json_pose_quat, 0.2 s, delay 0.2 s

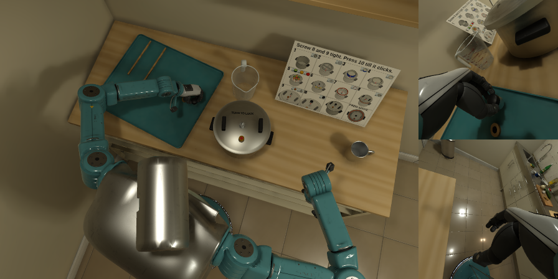R 330 -382 237, 14 27 -95, -41 -86 -30, 66, tips 15 7 124, 21 88 125, 4 88 125. L 516 238 65, 0 0 -100, -82 57 0, 21, tips 16 -26 124, 24 -63 125, 6 -62 126. Base. Camera 60 -190 1395, 23 19 -95, 51 -86 -5
{"right": {"position": [0.330, -0.382, 0.237], "rotation": [0.148, -0.964, 0.219, -0.037], "gripper": 0.066, "thumb": [0.015, 0.007, 0.124], "index": [0.021, 0.088, 0.125], "middle": [0.004, 0.088, 0.125]}, "left": {"position": [0.516, 0.238, 0.065], "rotation": [0.003, -0.461, 0.887, 0.001], "gripper": 0.021, "thumb": [0.016, -0.026, 0.124], "index": [0.024, -0.063, 0.125], "middle": [0.006, -0.062, 0.126]}, "base": [0.000, 0.000, 0.000]}

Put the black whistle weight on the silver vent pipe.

{"right": {"thumb": [0.014, 0.006, 0.124], "index": [0.021, 0.087, 0.125]}, "left": {"position": [0.514, 0.222, 0.156], "rotation": [0.003, -0.469, 0.883, 0.001], "gripper": 0.006, "thumb": [0.017, -0.045, 0.119], "index": [0.023, -0.053, 0.122], "middle": [0.006, -0.052, 0.122]}}
